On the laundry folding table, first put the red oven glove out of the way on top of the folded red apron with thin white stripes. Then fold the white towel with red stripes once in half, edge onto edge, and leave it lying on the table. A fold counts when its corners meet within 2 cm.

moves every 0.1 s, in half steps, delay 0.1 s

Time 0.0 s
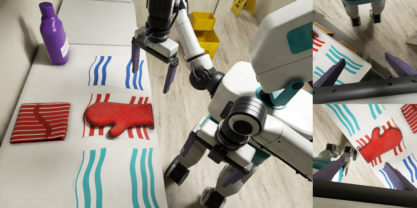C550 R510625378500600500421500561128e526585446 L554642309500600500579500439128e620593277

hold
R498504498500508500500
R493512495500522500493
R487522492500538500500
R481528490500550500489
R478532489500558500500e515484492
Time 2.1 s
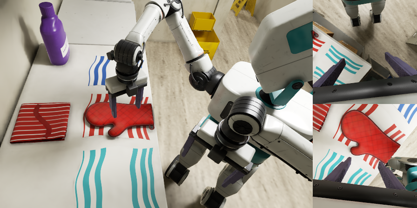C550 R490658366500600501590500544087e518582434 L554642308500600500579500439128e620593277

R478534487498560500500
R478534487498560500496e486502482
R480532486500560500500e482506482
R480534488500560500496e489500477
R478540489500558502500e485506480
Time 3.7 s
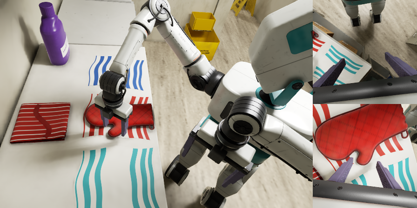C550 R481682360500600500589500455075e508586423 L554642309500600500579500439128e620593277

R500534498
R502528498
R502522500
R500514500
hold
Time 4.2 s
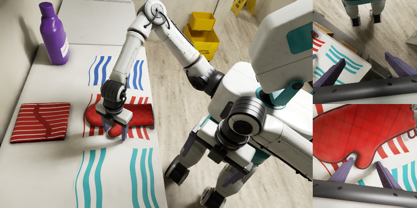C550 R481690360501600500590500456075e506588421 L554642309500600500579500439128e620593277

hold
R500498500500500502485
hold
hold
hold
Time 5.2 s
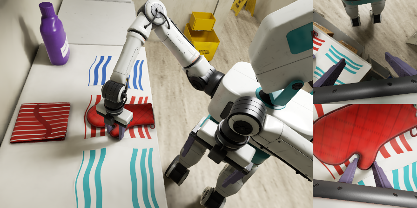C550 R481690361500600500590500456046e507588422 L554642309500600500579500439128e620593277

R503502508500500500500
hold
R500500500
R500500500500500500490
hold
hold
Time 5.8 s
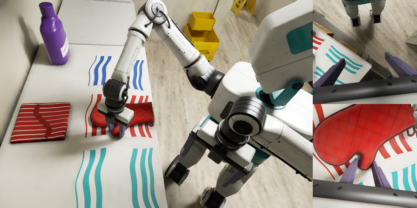C550 R482691362500600500590500456042e507588423 L554642309500600500579500439128e620593277

hold
R500496500500500500490
R500476502
R503452506
R505434509
R508428513500500500490
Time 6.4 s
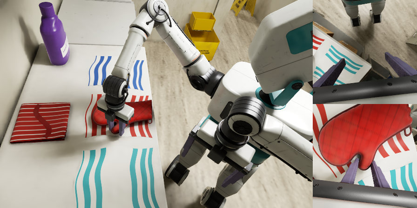C550 R482683362500600500590500456039e510585427 L554642309500600500579500439128e620593277

R506436513
R505452511
R503474506
R500492502502500500490
hold
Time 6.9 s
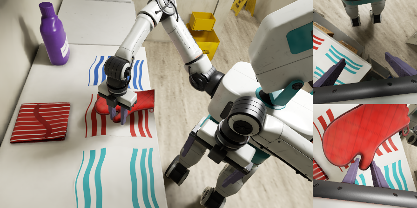C550 R483670365500600499590500456036e515583431 L554642309500600500579500439128e620593277

hold
R482502502502486500500
R460502503502468500490
R440504502502454500500
R426506501502444500500
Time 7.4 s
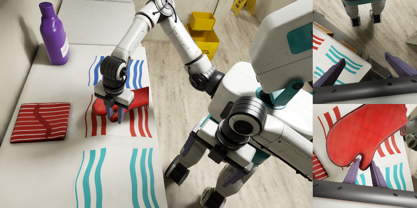C550 R477671365500600500596500471033e510587430 L554642309500600500579500439128e620593277

R420506504502440502500
R418506504502440502490
R418504502502438502500
R418504502502438502500
R420506502500438502500
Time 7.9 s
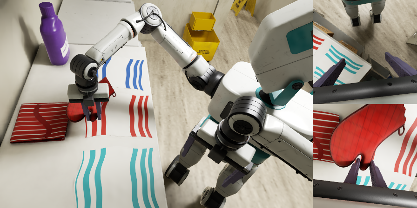C550 R455673366500600502596500529030e501596422 L554642309500600500579500439128e620593277

R420506502500438502500
R418504502502438504490
R420508502502438504500
R432526501501448504500
R448544501500462502500
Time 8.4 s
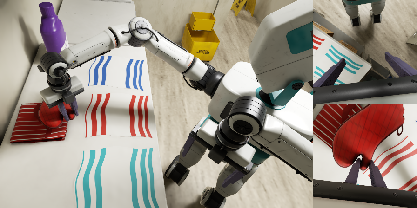C550 R431677367498600502560500580028e494604409 L554642308500600500579500439128e620593277

R472546500500480502500
R492538497501494504500
R500522498501498504490
R500506500
hold
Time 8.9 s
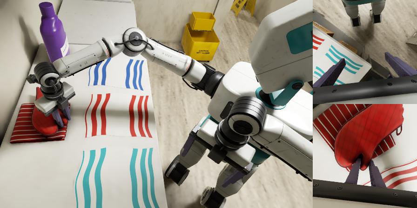C550 R428685367497600502552500585027e492608407 L554642309500600500579500439128e620593277

hold
hold
hold
R500500500500500500540
R500500500500500500540
R500500500500500500540
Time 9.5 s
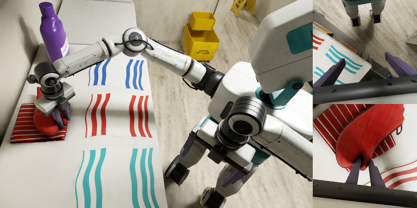C550 R428685367497600502552500585041e492608407 L554642309500600500579500439128e620593277

R500498498500500500536
hold
hold
hold
hold
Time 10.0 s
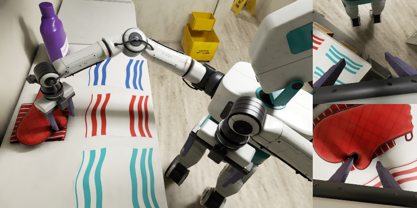C550 R428685367497600502552500585077e492608406 L554642309500600500579500439128e620593277

R500488500
R500468502
R504446503
R513430504500496500500
R536440514500488500508
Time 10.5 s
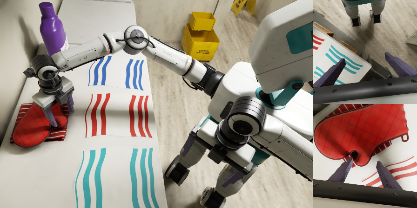C550 R429674368497600501551500586077e494604408 L554642309500600500579500439128e620593277

R568472526500476498500
R587496535500468498515
R593508536502466498500
R593512534501468496507
R591512535499468496500
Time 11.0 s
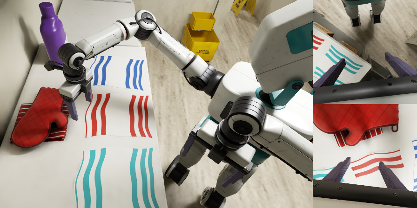C550 R451671376497600500525500597099e501605434 L554642309500600500579500439128e620593277

R580510530499472496507e511572569
R557508521501480496500e501570540
R538508515503486496500e497560521
R532506516502490498500e500550516
R532504514502490498500e506526515
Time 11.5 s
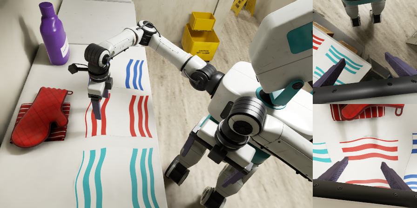C550 R466673382499600500507500600106e502623446 L554642308500600500579500439128e620593276

R534504512502488498504e514492516
R544512517502484498500
R563526522500482498500
R561536520498486498500
R542538511500492498500
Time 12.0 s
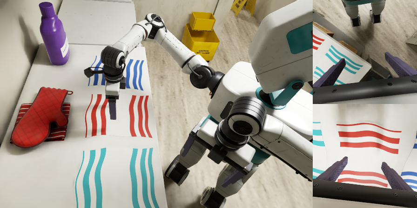C550 R480679386499600500493500600110e512614454 L554642309500600500579500439128e620593277

R521528503
hold
hold
R500500500
L500500500500500500496
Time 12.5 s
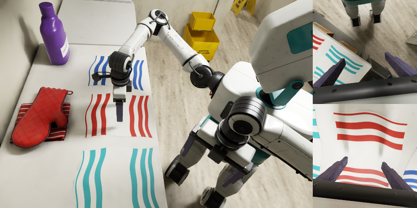C550 R483682387500600500491500600110e513613455 L554642309500600500579500439128e620593277

R500514500 L493506511504494501500
R500532500 L483514528512484502489
R498544500 L472522550523474503500
R498544500 L462530565529464506492
R500530500 L457534576533458508500
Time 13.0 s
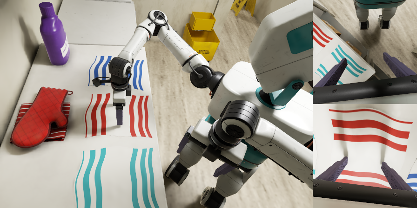C550 R482691387500600500492500600109e513613455 L547648321494598518591513461109e617597276

L456534578535458508492
R502506500500502500500 L452534579535456508500e493528489
R500506500500508500500 L450536579535456508492e495526489
R500506502500510500500 L449534577535456508500
R500506502500512500500 L449532575537456507493
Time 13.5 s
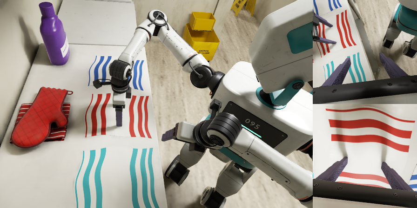C550 R482691387499600500496500600110e513613455 L535656341477588541597524503093e614605273

R500506502500514498500 L449532575537456509500
R500506502500514498500 L449532573535456510492
R500506502500516500500 L449532573535456508500
R500506502500518500500 L449532571535456508500e480478531
R498506502500514500500 L462522551525468507500e483480526
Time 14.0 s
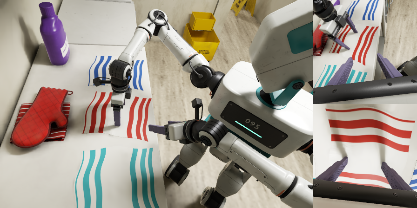C550 R482691387500600500510500600110e513612455 L521665361451569553584521551078e609607276

R498506502500508500500 L485510522511486505500e490514503
L497502504e494540487
Le496550482
R500506500500502498500 L493504507504496501492e491552489
R500506502500508498500 L476516529516480502500e476558505
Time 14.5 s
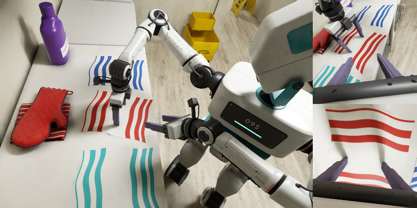C550 R482691387500600500513500599109e513613455 L519667365445565553579519558078e607617274

R500506502500512500500 L460526551525466505485e464564521
R500506502500512500500 L455530560529462506500e458578534
R500506502500512500500 L457528562531462506486
R498506502500510500500 L462520549527468507500
R500506502500510500500 L472512534521476505500
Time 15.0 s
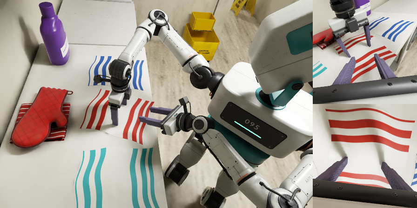C550 R482691388499600500523500597109e513612455 L508674379426549547555503583060e597640284

L486508518510486503500
R500506500
hold
hold
R500484500
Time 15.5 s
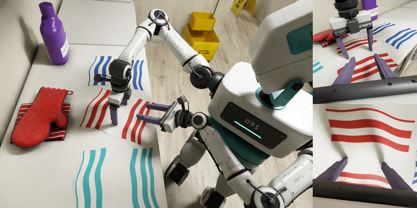C550 R482691388499600500525500597110e513612455 L506674382423546544550500587060e595646286

R494462503500502498490
R471446508500502500489
R443446515500500500473
R422464520 L498500500
R410482524500500500485
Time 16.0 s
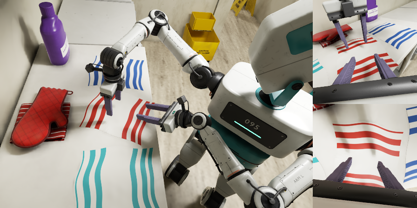C550 R471679391500600500526500597083e511614454 L506675382423546544550500587060e596646286

R407488526
R412488523500500502493
R430492517
R451496514e475534479
R475500507e489514489
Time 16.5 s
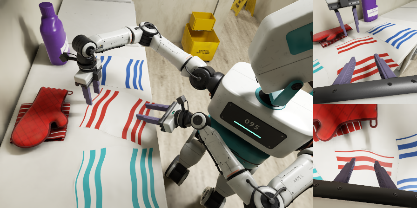C550 R450677396501600499526500597061e503625447 L506674382423546544550500587060e595646287

R492500501e498504498
hold
hold
R498518498 L502518500500498500500
R496536497500498500500 L504536499
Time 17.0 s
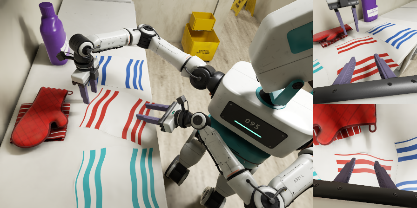C550 R449678396500600500526500597061e503626447 L506676382423546544550500587060e596647287

R496550497500496500500 L504550501500496500500
R496556497500496500500 L502554502e507544507
R498548496 L502548502e507534505
R500534498 L502534498e506520501
R500518498 L500518498e502506500
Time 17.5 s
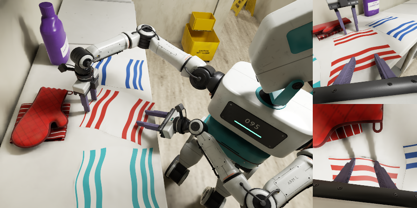C550 R448691396500600500524500597061e503626447 L507689382422546543548500588060e597656288

R500504498500500500485 L500506498500500500485
R498506496 L499506496
R498506496500500500490 L499506494500498500490
R499506496500500500490 L497506492500498498490
R499506494500500500490 L497506494498500498490
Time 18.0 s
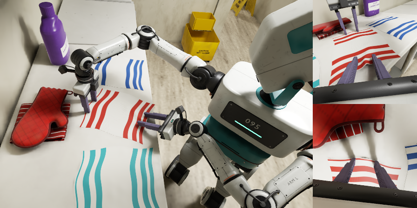C550 R448691395500600500524500597046e502627447 L507689381421545543548500588045e598657288

R498506496500500500490 L497506494498500498490
R498506496500500498490 L499506494500500498490
R498506496500500498490 L499506494500500498490
R498506496500500500490 L497506494498500498490
R500506498500500500490 L497506494498498498490
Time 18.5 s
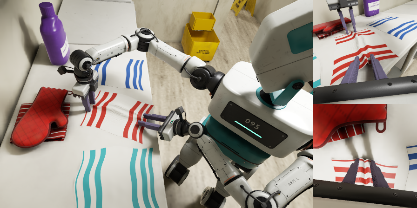C550 R448691394500600500524500597037e501630446 L507689380422545543548500588038e598657287

R500506498500500500490 L499506496498498498490
R500506500500500500490 L500506498500500498490
R500506500500500500490 L500506498500500498490
R500506500500500498490 L500506498498500498490
L500506500498500498490
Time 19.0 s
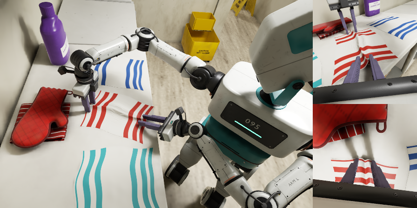C550 R448691394500600500524500597033e501629446 L507689380421545543548500588016e598657287

R498506498500500500490 L500506500500500498492
R498506498500500500490 L500506500500500498492
R500506500500500500490 L500506498500500498491
R500506500500500500490 L500506498498500498491
R500506500500500500494 L500506498498498498495
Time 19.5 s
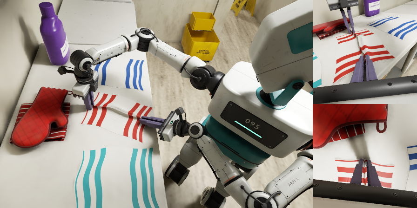C550 R448691394499600500524500597012e502629446 L507689380421544543548500588006e598657287

R500506500500500498494
hold
hold
hold
hold
R497484506502506500500 L493484493500502498500
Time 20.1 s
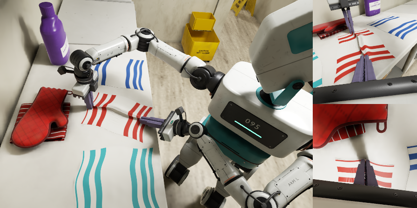C550 R448691394500600499524501597003e501629446 L507689380421544542547500588002e598657287

R495460509502512500500 L486460486500504498500e494448485
R491440507500514500500 L483440480500506498500
R491436505500514500500 L483436476500506500500
R494454501500510500500e482540472 L483450480
R496470497500506500500e487512479 L488468483500502500500
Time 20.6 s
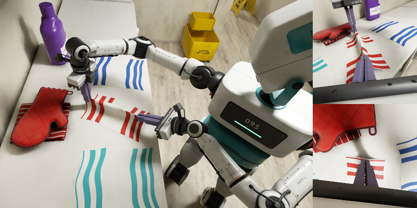C550 R446678395500600499534501594003e498639441 L502675375423545545551500586002e598642283

R496476497502506500500e490498485 L490476487
R495478495502506500500e493488491 L490478487500502500500
R494476497500504500500e495480495 L490478487e501484494
R494478497500504500500e496488499 L490478485500502500500e503474496
R493480493500506500500e498498496 L488480481500502500500e503466496
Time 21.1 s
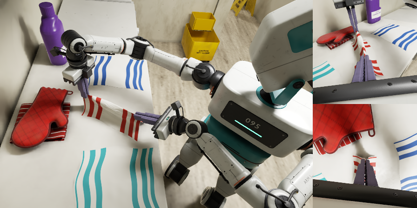C550 R444671394500600500539500592003e496636438 L500669371424546546552500585002e598635281

R491480489500506500500 L485482478500502500500
R489480489500506500500 L483480478500502500500
R488478487500508500500 L483478476500502500500
R484476482500510500500e491464479 L473478463500504500500e504484499
R476472473500512502500e488462467 L463476448500504500500e508462497
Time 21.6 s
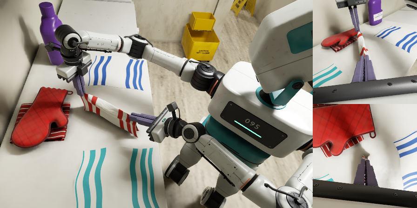C550 R441665390501600500546500589003e494630433 L494663363425546548554500584002e600628280

R474472469500514502500e487472459 L460474443500506502500e506472497
R476478471500516500500e486480455 L463474444
R483482478500516500500e492480469 L468480454500504500500
R490486487500512502500e498482486 L476486467500504500500
R496492497e497492492 L488494485
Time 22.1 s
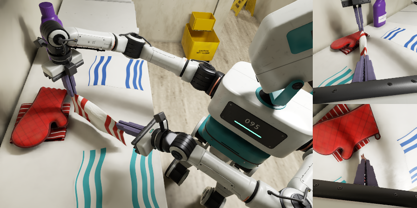C550 R435659384500600500558500582003e491623424 L485657350427545551558500582002e600629280

hold
L500500500
hold
hold
hold
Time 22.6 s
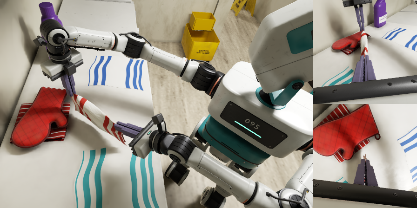C550 R435659384500600500558500582003e491623423 L484656349427545551558500582002e600629280

hold
hold
hold
hold
hold
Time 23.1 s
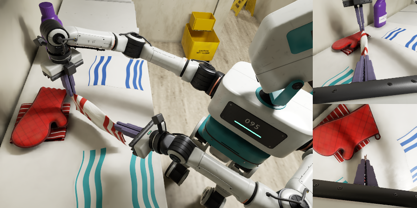C550 R435659384500600500558500582003e491623423 L484656349427545551558500582002e600629280

hold
hold
hold
hold
hold
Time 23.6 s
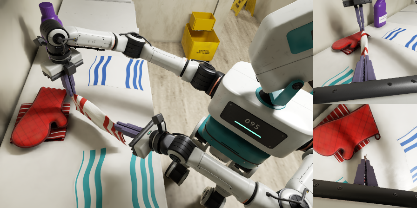C550 R435659384500600500558500582003e491623423 L484656349427545551558500582002e600629280

hold
hold
hold
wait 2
R509512511494502503500 L510514513498502500500
R519526526491502505500 L519528526494502503500
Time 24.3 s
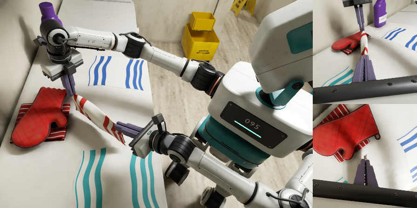C550 R436660385499600499558502581003e492624426 L485658350427546552558501581002e600629280

R525536539487500510500 L525536537493500505500
R529542541483498510500 L529542541491500505500
R530544543483500510500 L532548542491500505500
R530544543483500510500 L532548544493500505500
R532544542483500510500 L532546544493500505500
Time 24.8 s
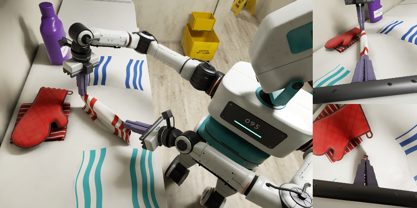C550 R444672396488598484557520580003e505635451 L493670362425546548558510581002e599627280

R532544542483500510500 L530544543491500507500
R532544542483500510500e575538563 L530544543491500507500
R532542542483500510500e578542555 L530544543491500507500
R532540544483500510500e583542548 L530542543491500507500
R530536545485500510500e584540540 L530538543491500507500
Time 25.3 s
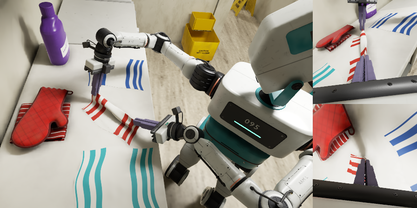C550 R453684408478592469554538575003e527646468 L502682374422545544557521580002e598645283

R525528537487500510500e572538527 L527528537493500505500
R520518528489500507519 L522518527495500505519
R512508517 L512510517
R505502507
L500500500
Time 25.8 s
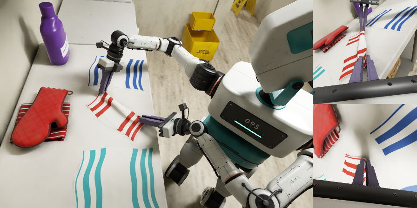C550 R457688415473588462552547572022e539652472 L506687380420543542556526579021e597653287

R500500500500500500500
hold
hold
R500500500
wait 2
R507482509 L512484498
R510460517502500498507 L524464497500500498507
R504440514511500493500e461468491 L526444485505500495500
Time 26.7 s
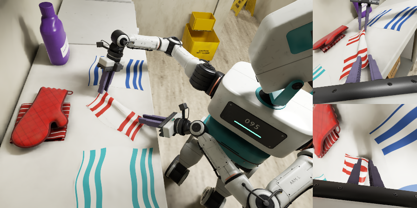C550 R458685416473588462552547572022e540651473 L508684380421544542556526579021e597650285

R493426507522500485514e422452476 L523432471511500493515
R484418502530500480500e402432462 L515428460515500490500
R482420498529500478518e403420454 L511428460517502488518
R485438494524500483500e423438451 L508442469513502490500e517464478
R489458495517500488500e448466458 L505460477509500495500e518466480
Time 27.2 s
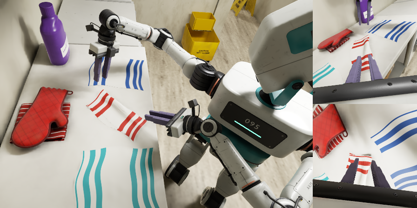C550 R456664417488598482557522579040e518635463 L513665371424545547558512581022e604637275

R494478499509500495500e473484477 L502480488506500497500e511474491
L502494498e503492496
hold
R500502500500500500500
hold
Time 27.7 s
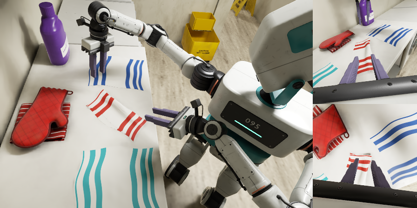C550 R455660417491599488558515580040e514632460 L514661369425545549558508581039e605634273

hold
hold
R502486500500500500530 L499486492500500500530
R504472498500500500540 L500474482500500500540
R505468493500500500540 L499468480500500500540
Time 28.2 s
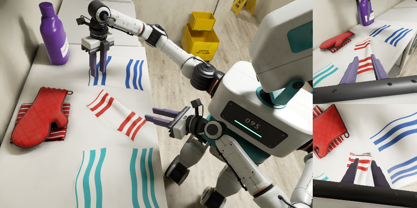C550 R455656416491599488558515580059e513632459 L514658367425545549558508581039e606631272

R507470493500500500540e502472498 L500468482500500500540
R505472495500500500540e508464503 L499472480500500500540
R505474495500500500540e504470499 L500474484500500500540
R503484496e500488498 L499482490500500500540
Re500496500 L499494496500500500540
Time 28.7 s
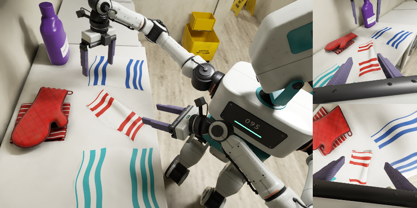C550 R456650415491599488558515580128e513625459 L514651363425545549558508581079e609626270

L500502500500500500540
L500502500500500500540
hold
hold
hold
